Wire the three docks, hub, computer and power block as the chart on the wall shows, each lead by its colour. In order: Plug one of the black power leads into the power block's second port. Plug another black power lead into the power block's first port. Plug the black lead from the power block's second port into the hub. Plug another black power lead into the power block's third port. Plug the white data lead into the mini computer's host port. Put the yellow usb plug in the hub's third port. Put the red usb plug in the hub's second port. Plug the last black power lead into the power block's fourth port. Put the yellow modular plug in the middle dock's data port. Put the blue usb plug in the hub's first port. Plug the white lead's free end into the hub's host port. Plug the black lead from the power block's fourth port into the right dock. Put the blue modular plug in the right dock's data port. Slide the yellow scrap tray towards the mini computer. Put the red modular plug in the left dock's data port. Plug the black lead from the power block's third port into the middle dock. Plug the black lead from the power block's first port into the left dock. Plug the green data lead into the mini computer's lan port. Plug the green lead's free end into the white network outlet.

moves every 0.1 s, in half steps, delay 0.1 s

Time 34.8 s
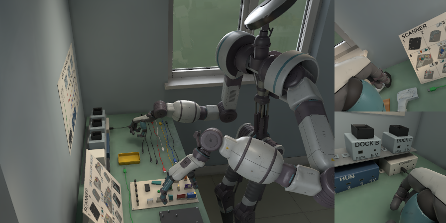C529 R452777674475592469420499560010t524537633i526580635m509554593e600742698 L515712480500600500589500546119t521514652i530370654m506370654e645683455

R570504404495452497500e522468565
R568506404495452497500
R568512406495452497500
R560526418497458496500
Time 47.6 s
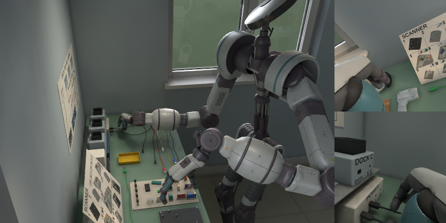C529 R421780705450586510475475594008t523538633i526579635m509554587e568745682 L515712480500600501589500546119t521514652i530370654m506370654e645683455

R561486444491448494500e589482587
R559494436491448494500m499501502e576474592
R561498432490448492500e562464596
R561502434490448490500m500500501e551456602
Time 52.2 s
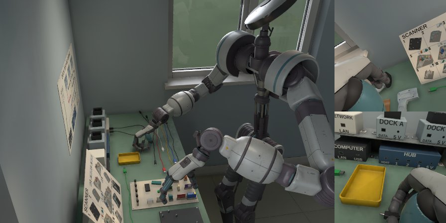C529 R462790654501591459400503504000t524544632i528571635m509553588e578712742 L515712480500600500589500546119t521513652i530370654m506370654e645683455

R500478500m500500496
Rm500500496
hold
Rm500500497
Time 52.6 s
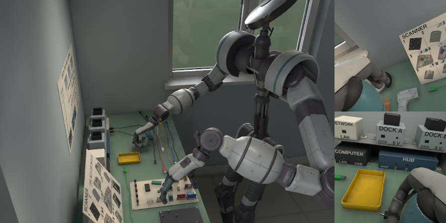C529 R462786654501591459400503504000t524543632i527571635m509554583e578711744 L515712480500600501589500546119t521514652i530370654m506370654e645683455

R498498500
R489484506500508500500m500501498
R476470515500518502500
R462464523500532502500t501507497i501492496m500502499
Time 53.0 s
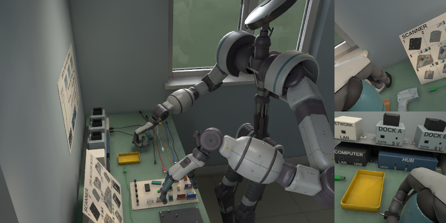C529 R461785655500591459400503506000t524543632i527571635m509554580e579711744 L515712480500600500589500546119t521514652i530370654m506370654e645683455

R451470533500544502500e526558442
R446480538500554502500t502509497i502490495m500501499e524572422
R445488543503558504500t502511496i502489494
R445496543505558503500t502513495i502487493
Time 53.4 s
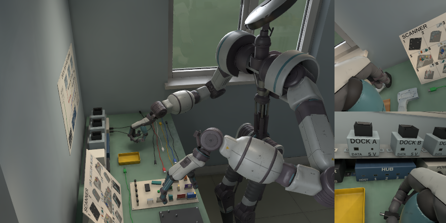C529 R452779661487591460406502533000t524543632i527571635m509556579e583721733 L515712480500600500589500546119t521514652i530370654m506370654e645683455

R441496541505558503500t502514493i503486491
R442500541504560501500t503516492i504484490
R442502541504560501500e464552393
R442504539505560503500t503517492i504483490e452542395
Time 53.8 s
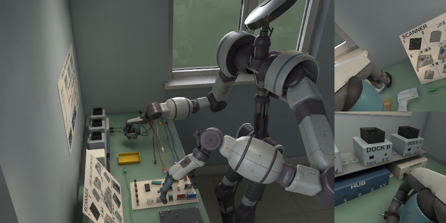C529 R440778671472591469427500568000t524544632i527571635m509556579e583735713 L515712480500600500589500546119t521513652i530370654m506370654e645683455

R442506537507560503500e440534397
R443514533506560501500e430526395
R442522525506558501500e420516397
R447534512504550501500e424508406
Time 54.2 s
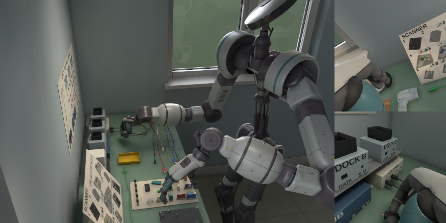C529 R428779679461591485460498592000t524544633i527571636m509556579e572742693 L515712480500600500589500546119t521514652i530370654m506370654e645683455

R458544502504542499500e432502419
R471542497504532499500e446498439
R477530494504522501500
R487518496504512501500
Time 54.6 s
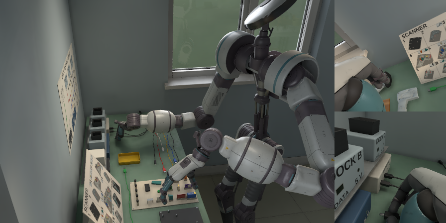C529 R419787681459591498489498599000t524544633i527571636m509556579e558743676 L515712480500600500589500546119t521513652i530370654m506370654e645683455

Rt503515493i503484491
Rt503511495i503487493m500500499
Rt502507497i500491495
hold
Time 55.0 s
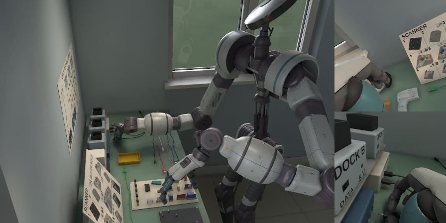C529 R417789681458591501494496600000t525544633i532570636m509556578e555743673 L515712480500600500589500546119t521513652i530370654m506370654e645683455

hold
Rm500500501
R502502502
hold
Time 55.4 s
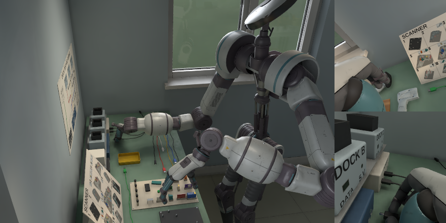C529 R417789681458591502494496600000t524543633i527570636m509556578e555743673 L515712480500600500589500546119t521514652i530370654m506370654e645683455

hold
hold
R489498498500496498500
R479496498500494498500
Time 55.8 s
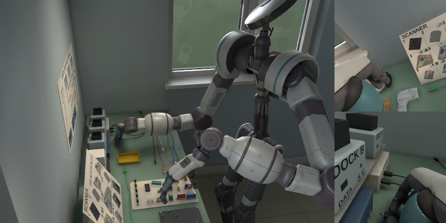C529 R417789681458591501494496600000t524543633i527570636m509556579e556743673 L515712480500600500589500546119t521514652i530370654m506370654e645683455

R477494498500494500500
R481498497
R486500499
R487498498498500500500
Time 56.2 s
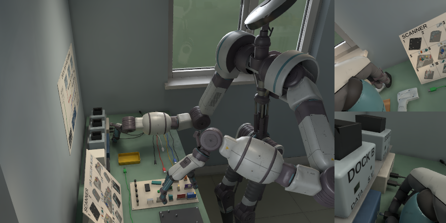C529 R413789681459591500491496599000t524543633i527570636m509556579e553742674 L515712480500600500589500546119t521514652i530370654m506370654e645683455

R492500499
R494500499
Rt502510496i502490494
R495500497t502511495i502488493
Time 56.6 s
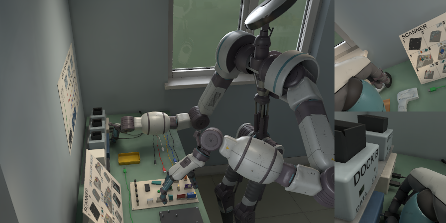C529 R412788681459591499491497600000t524543633i527570636m509556579e551741673 L515712480500600500589500546119t521514652i530370654m506370654e645683455

Rt503513494i503487492
Rt503515493i503485491
Rt503517492i504484490
Ri503483489
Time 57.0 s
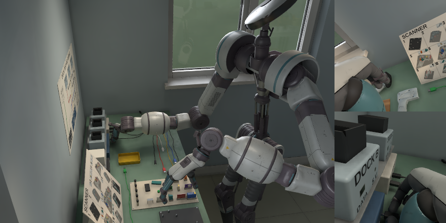C529 R412788680459591499491497600000t524544633i527570636m509556579e551741673 L515712480500600500589500546119t521514652i530370654m506370654e645683455

R498500498
hold
R491500498
R487500494
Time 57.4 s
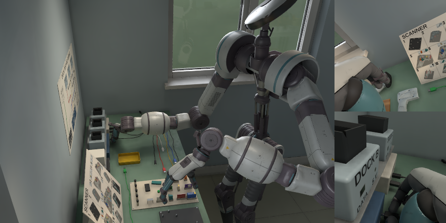C529 R412788680459591499491497600000t524544633i527571636m509556579e551741673 L515712480500600500589500546119t521514652i530370654m506370654e645683455

R484500493
R482500493
hold
R487498494
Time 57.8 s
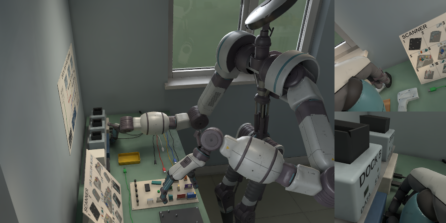C529 R410788680459591499491497600000t522544633i527571636m509556579e549741672 L515712480500600500589500546119t521514652i530370654m506370654e645683455

hold
hold
hold
R497500496t504512495i502486492
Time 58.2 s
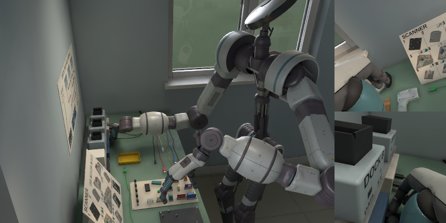C529 R409788680459591499491497600000t523544633i527571636m509556579e549741672 L515712480500600500589500546119t521514652i530370654m506370654e645683455

R500500500t502504499i501495498
R500500500500500498500t500499500i501500500
R504498499i501501500
R517492503t500499500i500501500
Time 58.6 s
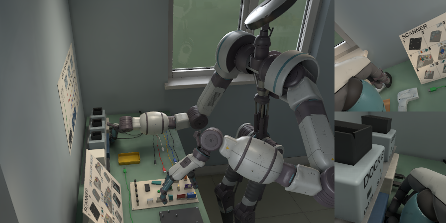C529 R410788680459591499491497600000t522543633i527572636m509556579e549741672 L515712480500600501589500546119t521514652i530370654m506370654e645683455

R536482506t500499499i500501499
R551456501499500496500t500497499i499502499e538512519
R556436486499498492500t501493500i499507499m500499504
R548440451500496488500t501495501m500500507
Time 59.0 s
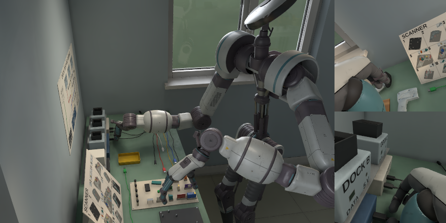C529 R417782680461592499491497600004t522541632i527574635m509556579e554742674 L515712480500600501589500546119t521514652i530370654m506370654e645683455

R537462416499496484500t501497501m500500507
R525480392499496482500m500500508e484502446
R519488385499496482500m500499506e471494463
R519492383499496482500m500499505e465490474
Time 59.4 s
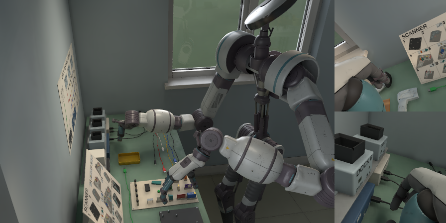C529 R425775664470595497488499599010t524537633i526580635m509555588e556744669 L515712480500600500589500546119t521514652i530370654m506370654e645683455

R520492387497496484500m500500503e467490463
R516502385497496482500e469492441
R508510389499494482500
R489528417499496486500
